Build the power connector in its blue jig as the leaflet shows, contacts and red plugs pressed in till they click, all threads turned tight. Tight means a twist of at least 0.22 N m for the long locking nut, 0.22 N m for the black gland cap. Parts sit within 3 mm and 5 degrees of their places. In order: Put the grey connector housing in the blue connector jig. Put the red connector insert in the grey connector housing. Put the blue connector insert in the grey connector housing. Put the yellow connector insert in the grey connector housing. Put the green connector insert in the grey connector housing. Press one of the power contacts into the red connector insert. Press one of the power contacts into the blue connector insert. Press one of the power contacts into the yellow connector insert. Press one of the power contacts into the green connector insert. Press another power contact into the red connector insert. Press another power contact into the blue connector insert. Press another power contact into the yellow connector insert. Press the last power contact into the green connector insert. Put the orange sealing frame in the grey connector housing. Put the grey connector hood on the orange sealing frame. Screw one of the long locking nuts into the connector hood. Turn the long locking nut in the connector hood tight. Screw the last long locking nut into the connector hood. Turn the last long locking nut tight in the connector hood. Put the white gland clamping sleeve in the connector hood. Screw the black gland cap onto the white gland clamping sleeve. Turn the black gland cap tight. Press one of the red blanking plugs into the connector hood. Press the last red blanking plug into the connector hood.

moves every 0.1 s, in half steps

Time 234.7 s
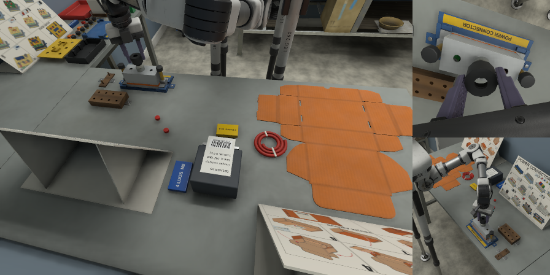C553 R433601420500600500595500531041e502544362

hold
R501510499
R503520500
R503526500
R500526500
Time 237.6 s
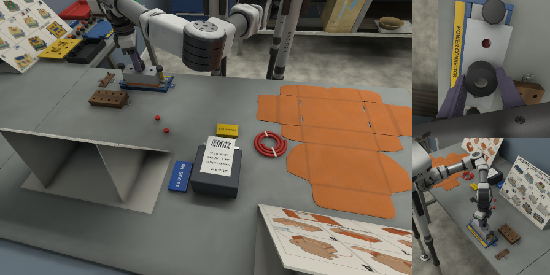C553 R433608420500600500508500400041e499559360

R499504499500628500500
R499502499500628500500
R499504499500628500500e500502500
R499504499500628500500e503490500
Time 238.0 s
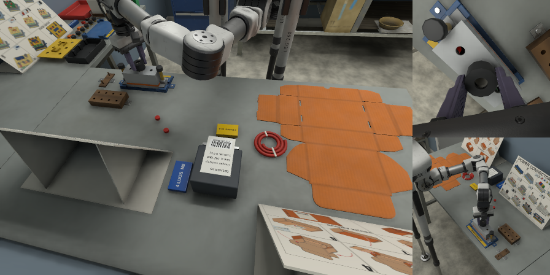C553 R433608420500600500428500431041e498563359

R499504499500628500500
R497502497499628501500
R497502497499628501500e501506499
R499504499500628500500e503490500
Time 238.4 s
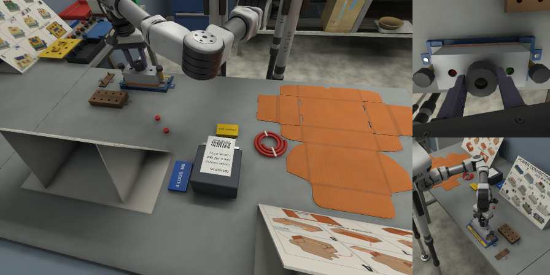C553 R433608420500600500401500513041e498563359

R499504499499628501500
R499502499499628501500
R499502499500628500500
R499504499500628500500e503492500
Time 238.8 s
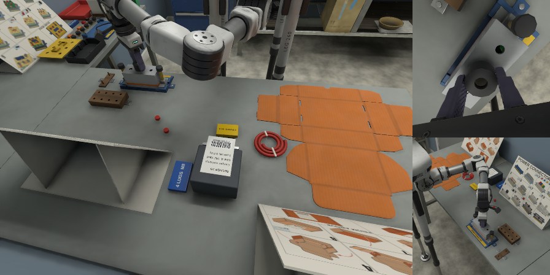C553 R433608420500600500447500585041e498564359

R499504499499628501500
R499502499499628501500
R499502499500622500500
R499502499500606500513
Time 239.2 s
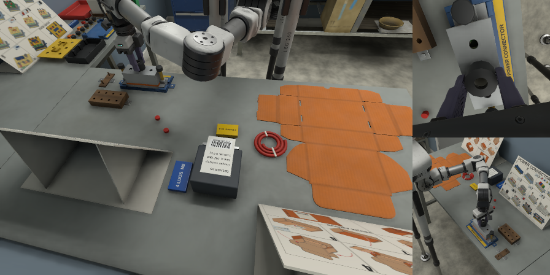C553 R433608420500600500531500595041e498564359

R499502499499566501500
R499502499499528501500
hold
hold
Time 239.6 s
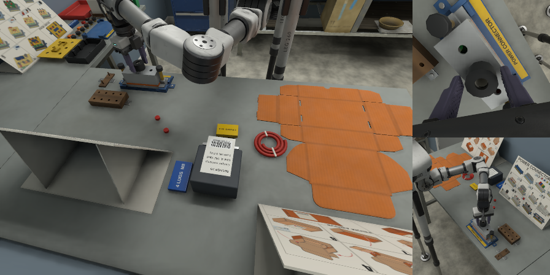C553 R433608420500600500558500582054e498566359

R500500500500500500500
hold
hold
R500500500500476500500
R500500500500446500500
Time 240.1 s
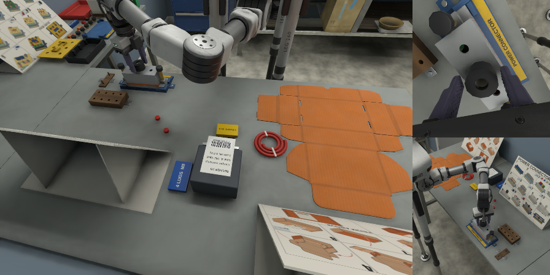C553 R433608420500600500549500587054e498566359

R500500500500412500500
R500500500500390500500
R500500500500376500500
R501500501501374501500
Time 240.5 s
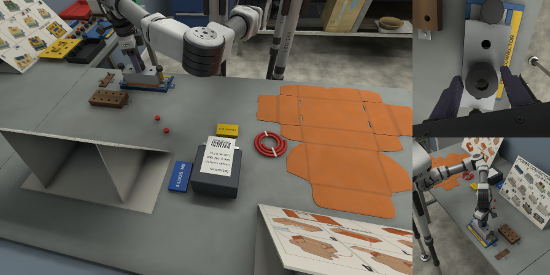C553 R433608420500600499474500597054e499561359

R500500500501374501500
R500500500501374499500
R500498500501372499500
R500498500500372500500
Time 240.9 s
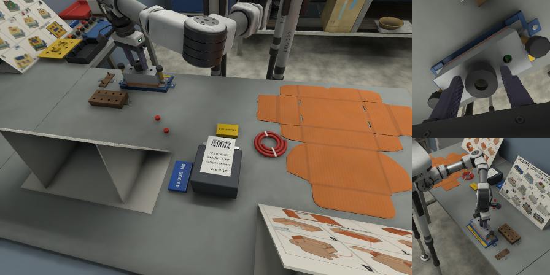C553 R433608420500600500409500540054e500556360

R500500500500372500500
R500500500500374500500
R500500500501374501500
R500500500500374500500
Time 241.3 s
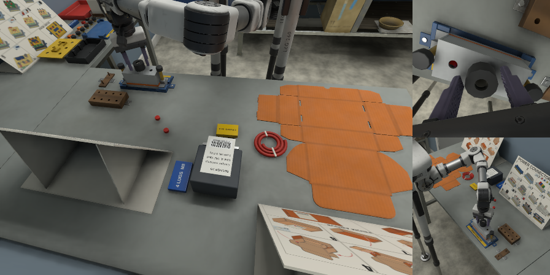C553 R433608420500600500411500455054e502549361

R500500500500372500500
R500500503500372500500e503480505
R500500500501374501500e501504499
R500500500501374501500
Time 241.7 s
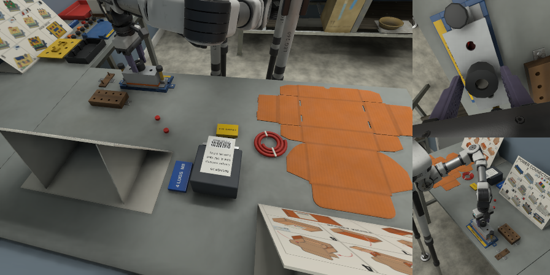C553 R433608420500600500479500402054e502545362

R500500500500374500500e499502499
R500498500500372500500e497502500
R500500500501372499500e499506499
R499500499500378500500e500502500
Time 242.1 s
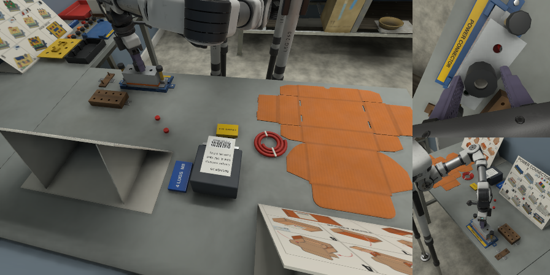C553 R433608420500600500563500422054e502545362

R500500500500398500500
R500500500500424500460
R500500500500458500460
R500500500500484500460
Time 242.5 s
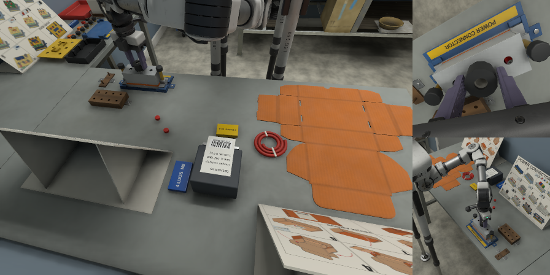C553 R433608420500600500591500458041e503543363

R500500500500498500460
R500500500500500500490
R500500500500502500490e497510497
R500500500500502500490e497510497
Re500500500
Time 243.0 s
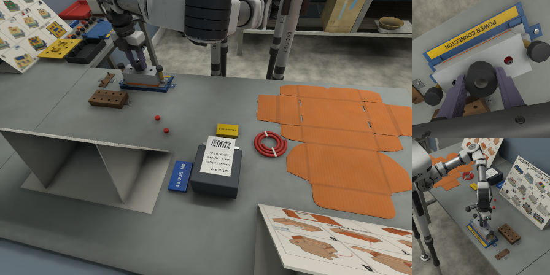C553 R433608420500600500591500458041e503544362

hold
hold
hold
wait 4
R500500500500524500500
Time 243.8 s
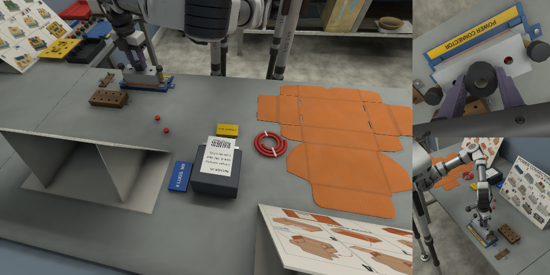C553 R433608420500600500591500458041e503543362

R500500500500552500500
R500500500500586500500
R500500500500610500500
R500500500500624500500e492540491
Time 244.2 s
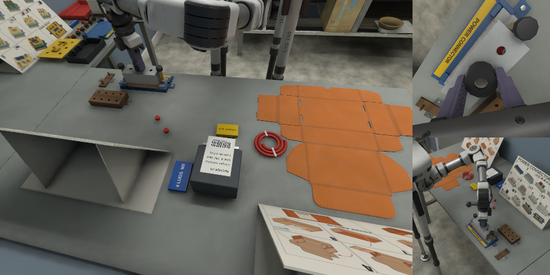C553 R433608420500600500556500417041e502547361

R500500500500626500500
R500500500500626500500
R500500500499626501500
R500500500499626501500
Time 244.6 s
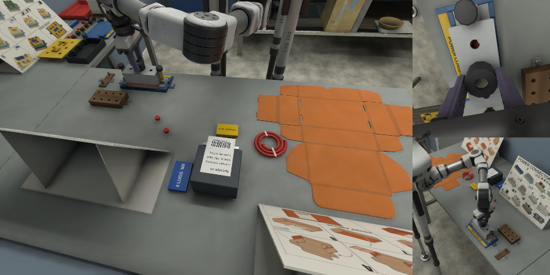C553 R433608420500600500472500404041e500554360

R500498497500626500500e493536496
R500498497500626500500
R499498499499626501500
R499498499499626501500
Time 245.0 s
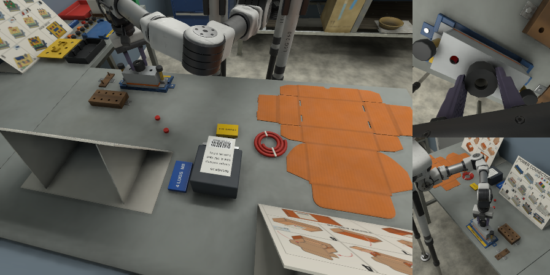C553 R433608420501600500408501461041e499561359

R499498499499626501500
R499498499499626501500
R499498499499628501500e503490500
R499498499499628501500
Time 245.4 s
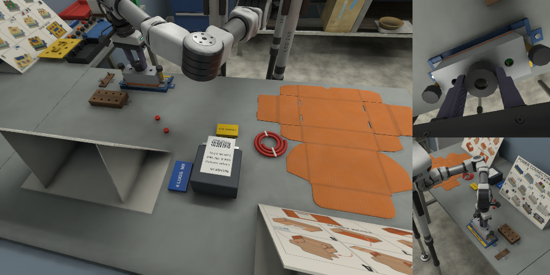C553 R433608420501600500412501547041e498563359

R499498499500626503500
R499498499499626501500
R499498499499626501500e501486501
R499498499499626501500e507478498
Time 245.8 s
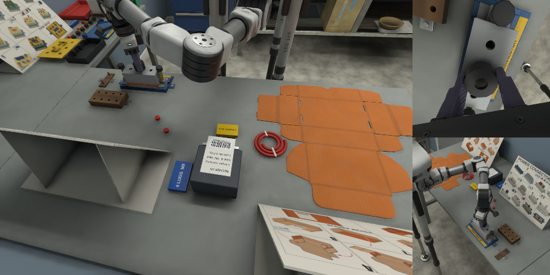C553 R433608420500600500480500598041e498564359

R499498499500622500500
R499498499499602501500
R499498499499576501513
R499498499500542500500
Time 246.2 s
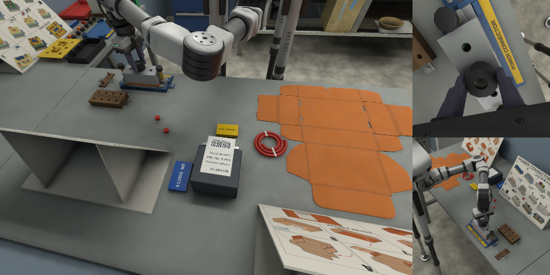C553 R433608420500600500550500587041e498564359

hold
hold
R500500500499500501500
hold
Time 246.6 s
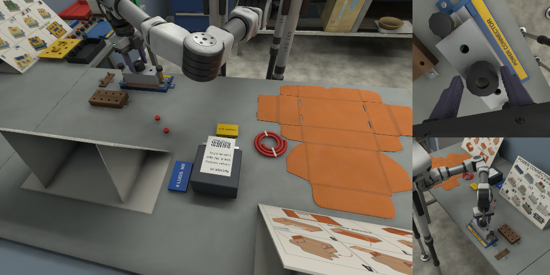C553 R433608420500600500556500583054e498564359

hold
hold
R500500500500476500500
R500500500500446500500
